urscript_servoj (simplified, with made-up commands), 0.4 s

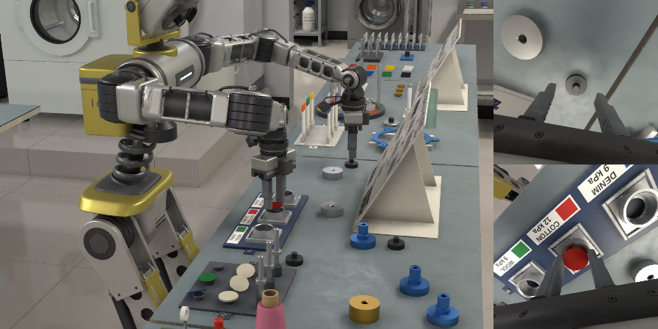R joints 90 13 -107 111 -96 74 -57, 320 4 872, 0 -1 -100, 41 91 -1, 37. L joints 81 72 -95 87 -92 76 -152, 435 443 870, 0 0 -100, -21 98 0, 60. Torso joints 415. Base. Camera 768 -1701 1567, -27 91 -32, 96 28 -2
right: servoj([1.5753, 0.2230, -1.8757, 1.9389, -1.6775, 1.2965, -0.9882])
right: rq_move(169)
left: servoj([1.4092, 1.2528, -1.6564, 1.5184, -1.6091, 1.3291, -2.6564])
left: rq_move(116)
set_torso([0.415])
set_base([0.000, 0.000, 0.0000])

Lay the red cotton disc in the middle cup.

right: servoj([1.5625, 0.2214, -1.8860, 1.9341, -1.6966, 1.2844, -0.9858])
right: rq_move(173)
set_base([0.000, 0.000, 0.0001])
